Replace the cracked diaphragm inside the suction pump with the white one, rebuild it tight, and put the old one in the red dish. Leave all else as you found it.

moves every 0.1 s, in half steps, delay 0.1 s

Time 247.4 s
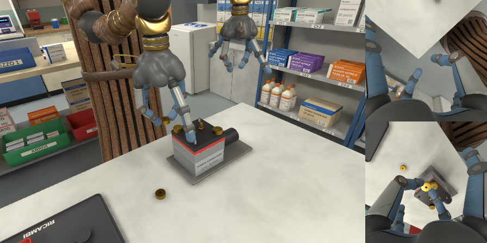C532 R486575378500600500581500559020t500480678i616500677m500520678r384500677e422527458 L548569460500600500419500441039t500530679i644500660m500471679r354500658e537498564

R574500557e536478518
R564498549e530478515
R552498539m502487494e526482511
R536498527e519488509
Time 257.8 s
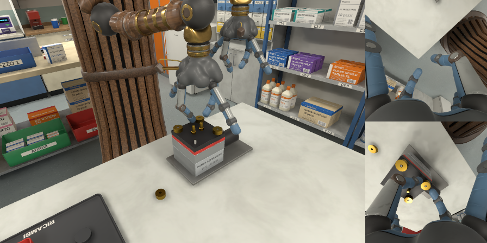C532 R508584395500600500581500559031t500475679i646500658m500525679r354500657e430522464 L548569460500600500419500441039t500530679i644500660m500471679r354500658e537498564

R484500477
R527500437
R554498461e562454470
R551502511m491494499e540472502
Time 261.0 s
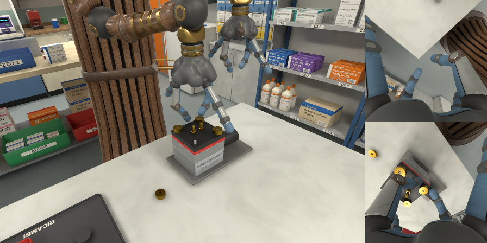C532 R505584395500600500581500559031t500475679i646500658m500526679r354500657e427524464 L548569460500600500419500441039t500530679i644500660m500471679r354500658e537498564

R548498458e561456469
R539504507m495498500e530478497
R505500558e483512535
R463496581e447538552
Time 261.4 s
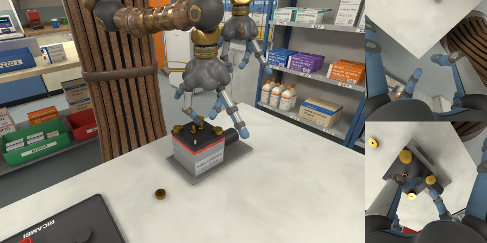C532 R512584394499600500581500559032t500473679i646500658m500526679r354500657e433520463 L549570460500600500419500441039t500530679i644500660m500471679r354500658e537498563

R446498547
R453504497
R486504464
R516506461
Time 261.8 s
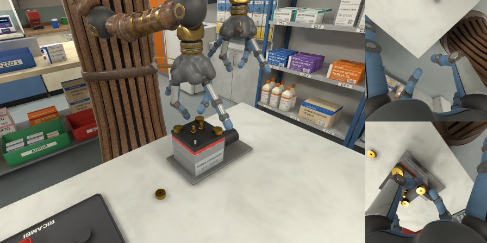C532 R504584398500600499581500559031t500475679i646500658m500525679r354500657e426525467 L547569461500600500419500441039t500530679i644500660m500471679r354500658e537498564

R523504481
R514502501
R502500509
hold
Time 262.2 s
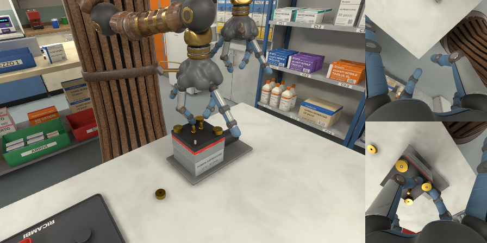C532 R508585394499600500581500559031t500475679i646500658m500526679r354500657e430522464 L548569460500600500419500441039t500530679i644500660m500471679r354500658e537498564

hold
hold
hold
hold
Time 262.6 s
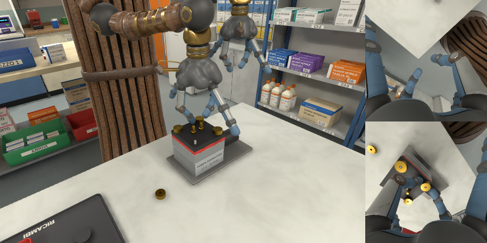C532 R508585395500600500581500559031t500475679i646500658m500525679r354500657e430522464 L548569460500600500419500441039t500530679i644500660m500471679r354500658e537498563

R500500500
R500500500
hold
hold
R499498501500462500500t500503500m500496500
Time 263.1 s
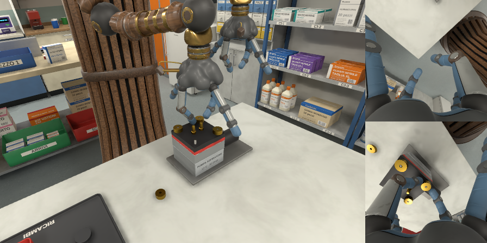C532 R508585394500600500581500559031t500475679i646500658m500525679r354500657e430522463 L548569460500600500419500441039t500530679i644500660m500471679r354500658e537498564

R499498501500430500500t500508500m500491500e493504487
R496498501500448500500m500493499
R497498503501488499500t500506497i498500502m500490495r503500502
R499500501499538499500t500513491i494500505m501480487r507500506
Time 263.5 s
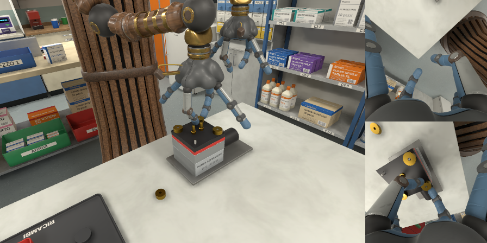C532 R508585394500600500557500582022t500480680i646500658m499521680r354500657e429523462 L548569460500600500419500441039t500530679i644500660m500471679r354500658e537498563

R499498501499578499500t500520486i492500506m501470479r508500506
R497496503500594500500t500520487i492500506m499470479r508500506e523484522
R497496503500590500500i492500506m496470481r508500506
R497496506500556500500t500520488i492500505m494470481r508500505
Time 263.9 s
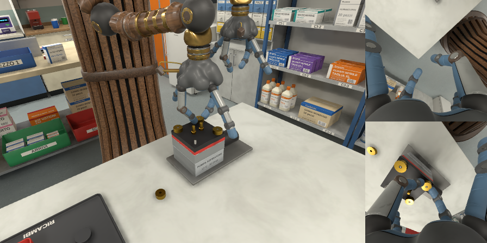C532 R509586394500600500592500540019t500481678i637500664m504519678r363500664e432521465 L548569460500600500419500441039t500530679i644500660m500471679r354500658e537498564

R497496506500520500500i492500505m494471481r508500505
R498496504500504500500i492500505r508500505
Ri492500504m494470481r508500505
Rt500515491i496500503m496477486r505500503
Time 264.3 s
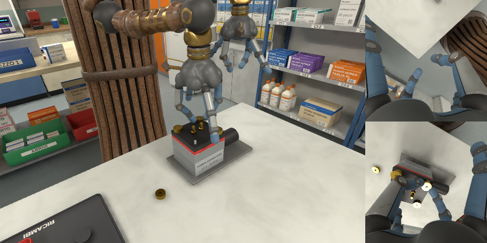C532 R508586394500600500597500524019t500481678i627500670m504519678r373500671e432520466 L548569460500600500419500441039t500530679i644500660m500471679r354500658e537498564

R498494504t500505497i502500499m498492496r499500499
Rt500499500i505500497m500501500r495500497
R498492504t500499500m500501500
Rt500499500m500502500
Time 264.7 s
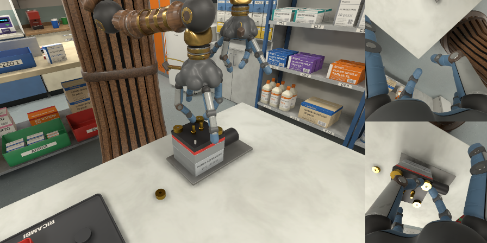C532 R509585394500600500597500524022t500479678i627500671m503520679r374500671e432520466 L548569460500600500419500441039t500530679i644500660m500471679r354500658e537498564

R497494503t500499499m500502499
R496494501t500496499i504500498m500506500r496500498
R497486500t500495499i509500495m498506500r490500493
R497474500t500496501i510500493r488500491
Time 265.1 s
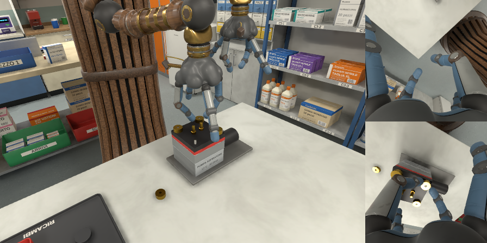C532 R508584395500600500597500524027t500476678i630500669m503523678r370500669e433520466 L548569460500600500419500441039t500530679i644500660m500471679r354500658e537498564

R499460501i510500492m498503501r489500492
R496454498i508500494r492500494e517488504
R485464481500492500500i506500495m499501500
R472482461500486500500m499500500r498500498
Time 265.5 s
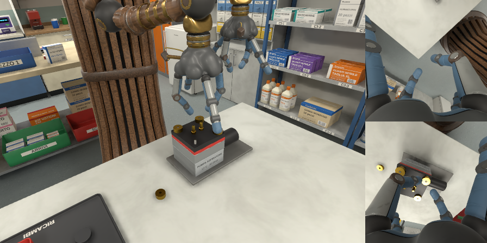C532 R508577394500600500597500524036t500472679i643500660m501528679r356500659e434519467 L548569460500600500419500441039t500530679i644500660m500471679r354500658e537498564

R457494439500484500500i501500499
R449496427500484500500
R444498418500484500500
R444500418500484500500e501496453
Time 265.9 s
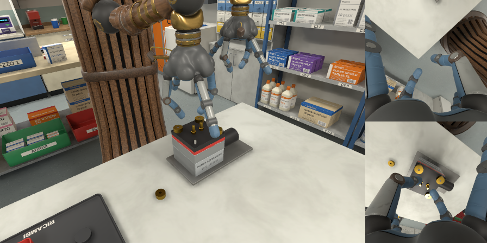C532 R501574382500600500594500535036t500472679i646500657m500528679r354500658e433520460 L548569460500600500419500441039t500530679i644500660m500471679r354500658e537498563

R445508420500484500500e499494455
R448518423500484500500e495496453
R456542434497484500500e489500458
R463566447497484500500e484504465
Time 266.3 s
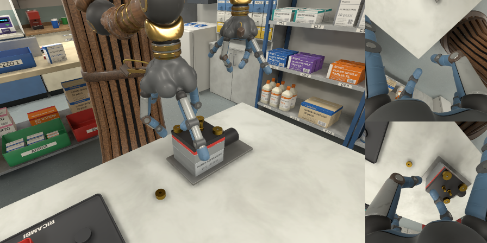C532 R488578362500600501588500548036t500472679i646500657m500528679r354500658e431519447 L548569460500600500419500441039t500530679i644500660m500471679r354500658e537498564

R468580456499482499500e482506468
R470584462499484499500e484504468
R477572469
R481558477497498500500
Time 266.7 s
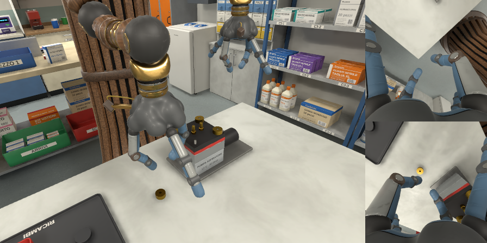C532 R482593353500600501582500558036t500472679i646500658m500528679r354500658e429520442 L548569460500600500419500441039t500530679i644500660m500471679r354500658e537498564

R486540485
R490524493
R494510497499500499500
hold
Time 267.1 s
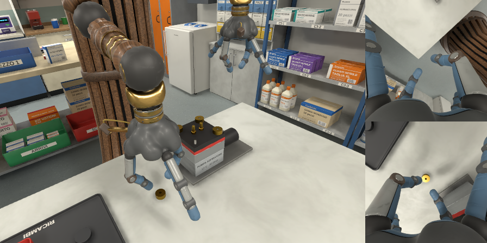C532 R479603349500600500581500559036t500472679i646500658m500528679r354500658e427520438 L548569460500600500419500441039t500530679i644500660m500471679r354500658e537498564

hold
hold
R499510501
R497526503
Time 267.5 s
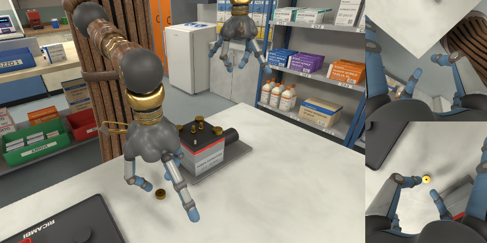C532 R479604348500600500581500559036t500472679i646500658m500528679r354500658e427520437 L548569460500600500419500441039t500530679i644500660m500471679r354500658e537498564

R498540504
R497546503
R497536503
R497520503
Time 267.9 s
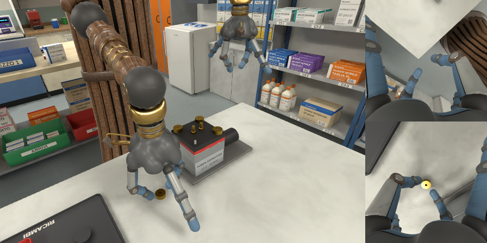C532 R479613349500600500581500559036t500472679i646500658m500528679r354500658e426520436 L548569460500600500419500441039t500530679i644500660m500471679r354500658e537498564

R499508501
hold
hold
hold
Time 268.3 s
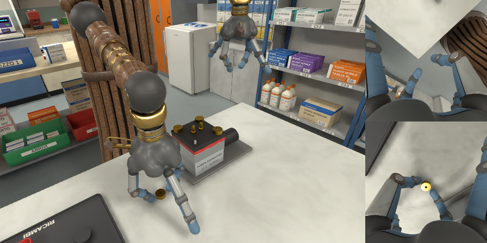C532 R479614349500600500581500559035t500472679i646500658m500528679r354500658e426519435 L548569460500600500419500441039t500530679i644500660m500471679r354500658e537498564

Rt500502500m500498500
Rt500508500m500492500
Rt500509500m500491500
Rt500504498i498500502m500494497r502500502
Rt500507496i493500506m500489494r507500506
Rt500509495i492500506m500486492r508500506
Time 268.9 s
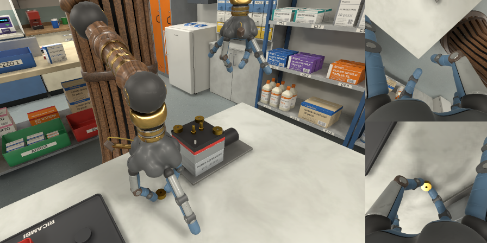C532 R480614349500600500581500559022t500479678i645500658m500521678r355500658e426519435 L548569460500600500419500441039t500530679i644500660m500471679r354500658e537498564

R497498503i492500506m500488494r508500506
R497494503i492500506r508500506
R499486501i492500505r508500505
R499478501i492500505r508500505
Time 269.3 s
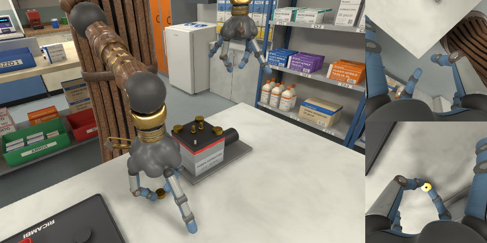C532 R479614349500600500581500559020t500480678i635500666m500520677r365500666e426520435 L548569460500600500419500441039t500530679i644500660m500471679r354500658e537498564

R497472503i492500505r508500505e508498509
R497466503i492500505r508500505e509496510
R500460503i492500505r508500505
R508454509i491500504r509500504
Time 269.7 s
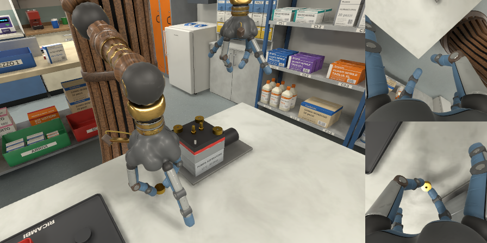C532 R479609349500600500581500559020t500480678i626500672m500520677r374500672e427520437 L548569460500600500419500441039t500530679i644500660m500471679r354500658e537498564

R518448516i493500504r507500504
R523432519
R527416521
R530408524e528484515
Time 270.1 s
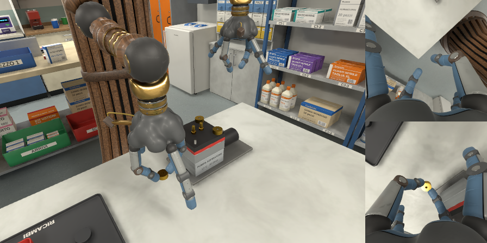C532 R484595352500600500581500559020t500480678i617500677m500520677r383500677e429519441 L548569460500600500419500441039t500530679i644500660m500471679r354500658e537498564

R533408527e533480516
R545422534e535478514
R556442543e535478514
R558468545e532478514
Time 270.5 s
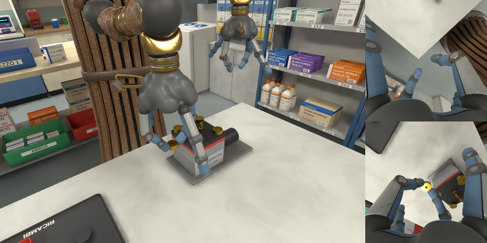C532 R493577358500600499581500559020t500480678i617500677m500520677r383500677e435516446 L548569460500600500419500441039t500530679i644500660m500471679r354500658e537498564

R551488540
R537498528
R522498518
R508498509
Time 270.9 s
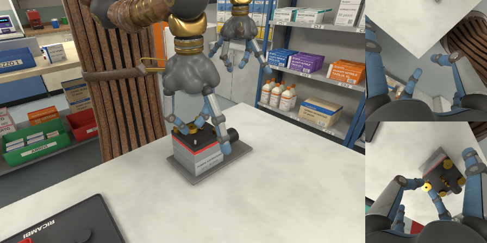C532 R503574365500600500581500559020t500480678i617500677m500520677r383500677e439514447 L548569460500600500419500441039t500530679i644500660m500471679r354500658e537498564

hold
hold
hold
R497498503
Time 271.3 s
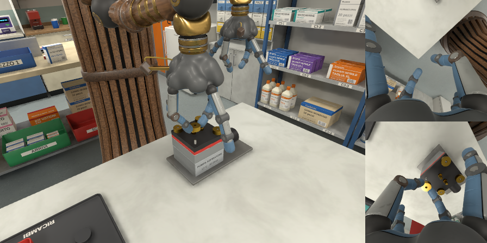C532 R504574366500600500581500559020t500480678i617500677m500520677r383500677e439513448 L548569460500600500419500441039t500530679i644500660m500471679r354500658e537498564

hold
R496498504
hold
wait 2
R499510501
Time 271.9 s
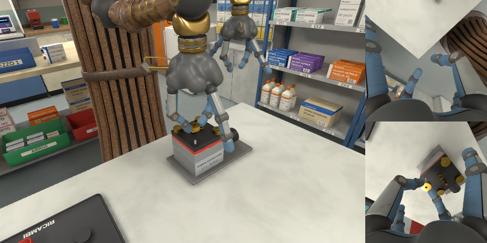C532 R504574367500600500581500559020t500480678i617500677m500520677r383500677e439514448 L548569460500600500419500441039t500530679i644500660m500471679r354500658e537498564

R499524499
R497538500
R497544500
R499534501
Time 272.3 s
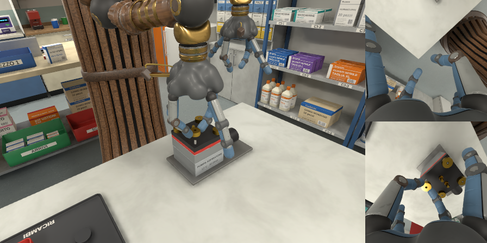C532 R504580366500600500581500559020t500480678i617500677m500520677r383500677e438514447 L548569460500600500419500441039t500530679i644500660m500471679r354500658e537498564

R499518501
R497506503
hold
hold
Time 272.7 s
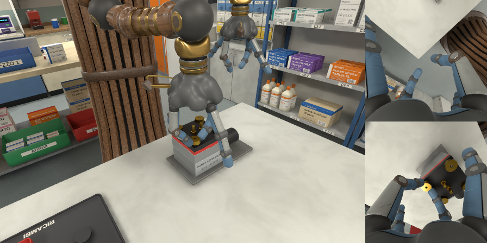C532 R504585366500600500581500559020t500481678i617500677m500520677r383500677e437515446 L548569460500600500419500441039t500530679i644500660m500471679r354500658e537498564

R499500501
Rt500506497m500492497
R499502501t500502499m500497499
Rt500499500m500501500
Rt500498500
R497500503t500498500m500502500
R497496503
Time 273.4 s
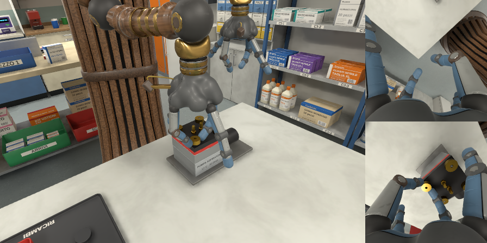C532 R504585366500600500581500559024t500478678i617500677m500522678r383500677e437515446 L548569460500600500419500441039t500530679i644500660m500471679r354500658e537498564

R493494504
R474490513m500500499
R460490518t500499500i508500496m500501500r492500496e481520526
R484492477m500499500
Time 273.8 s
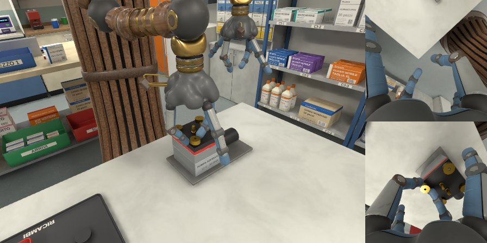C532 R501584368500600500581500559027t500478678i617500677m500524678r383500677e435516448 L548569460500600500419500441039t500530679i644500660m500471679r354500658e537498564

R527496437i508500495r492500495
R553498460t500499500i507500496r493500496
R552500509i505500497m487492497
R513500561i507500496m495496498r493500496
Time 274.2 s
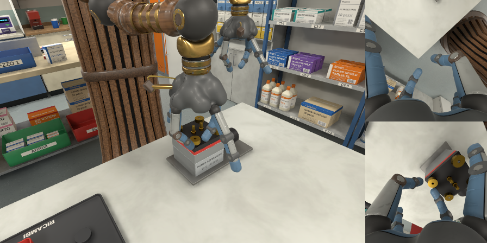C532 R508584363500600501581500559028t500476678i628500671m501524678r372500671e441510443 L548569460500600500419500441039t500530679i644500660m500471679r354500658e537498564

R470496582t500499501i511500492m499500500r489500492e464548574
R440500550i511500492r489500492e461542549
R445502493t500508497m501501501
R483500437i505500496r495500496
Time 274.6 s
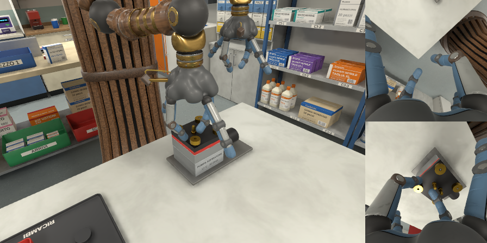C532 R499583371500600499581500559029t500475679i639500663m500524678r361500663e433519452 L548569461500600500419500441039t500530679i644500660m500471679r354500658e537498564

R528502418t500501500i505500496m500501501r496500496
R554500456t500499500i505500496r496500496
R549502509m493494498
R513498567t500499500m497497498r498500498e494518552
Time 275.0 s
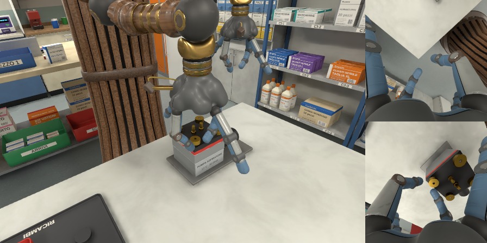C532 R508584362499600501581500559031t500475678i645500659m501526679r356500659e441510442 L548570460500600500419500441039t500530679i644500660m500471679r354500658e537498564

R467492588i501500499m499499499r498500499e463548578
R438498551e456544546
R445500493t500509497e476520500
R483502434t500503499e519476453
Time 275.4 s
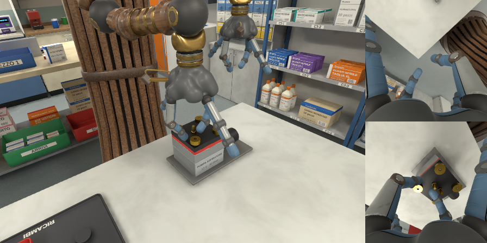C532 R501583372500600499581500559031t500474679i645500658m500525678r354500657e434518452 L548569461500600500419500441039t500530679i644500660m500471679r354500658e537497564

R528502415t500501500
R553498457t500499500
R548502513m494493498
R511498568m498497499
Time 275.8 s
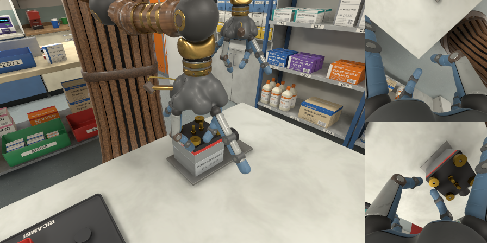C532 R508584362500600501581500559031t500475679i645500658m501526679r354500658e441510442 L549570459500600500419500441039t500530679i644500660m500471679r354500658e537498563

R468494586m499499500e463548575
R440498550
R445500493t500508497
R481502436t500503499
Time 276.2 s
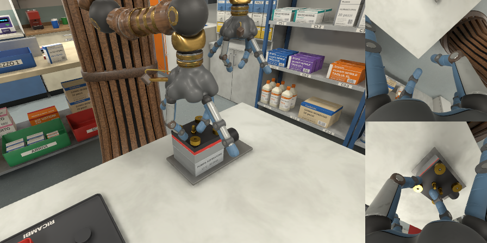C532 R499583371500600499581500559031t500474679i646500658m500525679r354500658e433519452 L548569461500600500419500441039t500530679i644500660m500471679r354500658e537498564

R526504416t500501500
R554500458m497500500
R549502512m493494498e528474498
R513498567m497497499e496518552
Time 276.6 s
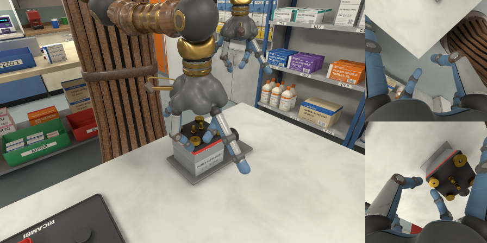C532 R508584362500600501581500559031t500475679i646500658m501526679r354500658e441510442 L548570459500600500419500441039t500530679i644500660m500471679r354500658e537498563

R468494586m499499500e463550575
R438498551e454546545
R445500493t500508497e476518500
R481502436r500500499e518476451
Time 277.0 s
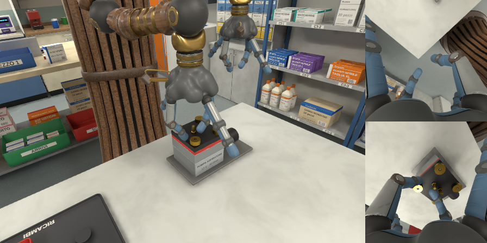C532 R499583371500600499581500559031t500475679i646500658m500525679r354500658e434518452 L547569461500600500419500441039t500530679i644500660m500471679r354500658e537498564

R526504416t500501500e547446427
R554500458t500499500r499500499
R550502513m491493498r497500497
R511496568r497500497
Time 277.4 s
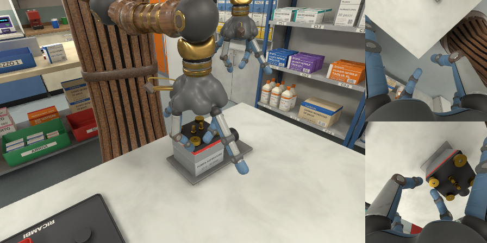C532 R509585362499600501581500559032t500475679i646500658m500526679r358500661e442510443 L548570460500600500419500441039t500530679i644500660m500471679r354500658e537498563

R465494586r495500496
R438500551t500503499e458544546
R444502492t500508498r495500496e480516502
R483500434t500502500e519474453
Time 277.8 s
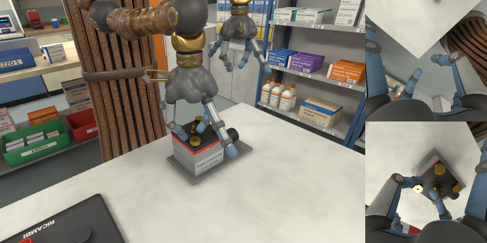C532 R501583372500600499581500559032t500474679i646500658m500525679r356500659e434518453 L548569461500600500419500441039t500530679i644500660m500471679r354500658e537498564

R528502415e547444427
R554500458m497500500
R549504515m491494498
R511498568m498498499
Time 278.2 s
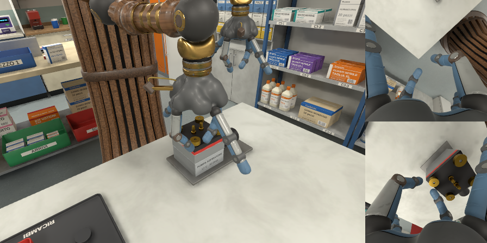C532 R507584361500600501581500559032t500475679i646500658m501527679r354500657e441510442 L548569460500600500419500441039t500530679i644500660m500471679r354500658e537498564

R468492586
R438498551e458544546
R444502492t500508497e480516505
R483502434t500502499e520476454
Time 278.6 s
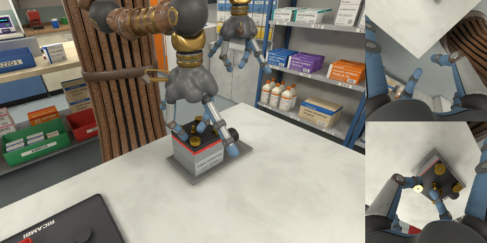C532 R501583372500600499581500559032t500474679i646500658m500525679r354500657e434518452 L548569461500600500419500441039t500530679i644500660m500471679r354500658e537498564

R528502418e547446427
R554500458e545450451
R549502515m491494499e526476495
R511498568m498498499e491520549
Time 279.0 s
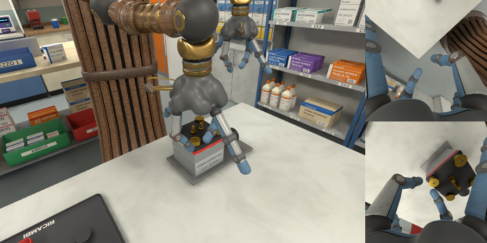C532 R507584361500600501581500559032t500475679i646500658m500526679r354500657e441510442 L548569460500600500419500441039t500530679i644500660m500471679r354500658e537498564

R468494586m500499500
R438500551t500502499
R441508492t500502499
R482504433
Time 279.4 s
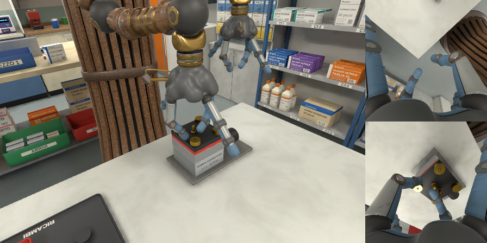C532 R499583371500600499581500559031t500475679i646500658m500525679r354500657e433519452 L548569461500600500419500441039t500530679i644500660m500471679r354500658e537498564

R526502416
R548498458e546450455
R542502507m493494498e527476497
R514498542m497497499e500508530
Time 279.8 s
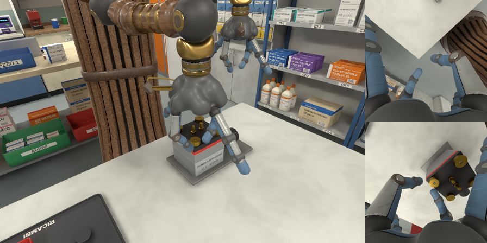C532 R508585362500600501581500559031t500475678i646500658m501526679r354500657e441510442 L548570460500600500419500441039t500530679i644500660m500471679r354500658e537498563

R481494545t500500501m499499500e481526539
R471496524m499500500
R479500503
R490502495
